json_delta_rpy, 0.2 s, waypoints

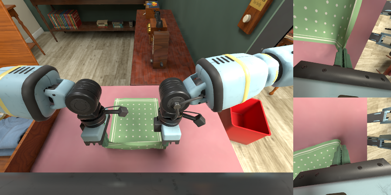R 322 -67 100, -25 0 -97, -97 -2 25, 2. L 322 149 98, -24 -3 -97, -97 -2 24, 2. Base. Head 0 52. Camera 183 0 537, 62 0 -79, 0 -100 0

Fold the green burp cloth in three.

{"right": {"position": {"x": 25.8, "y": 1.0, "z": -3.9}, "rotation": {"roll": -0.6, "pitch": 3.2, "yaw": -0.2}, "grip": 0.00}, "left": {"position": {"x": 26.1, "y": 3.2, "z": -2.7}, "rotation": {"roll": 0.5, "pitch": 3.3, "yaw": -0.6}, "grip": 0.01}, "base": {"forward": -0.1, "left": 0.1, "turn_left": 0.0}}
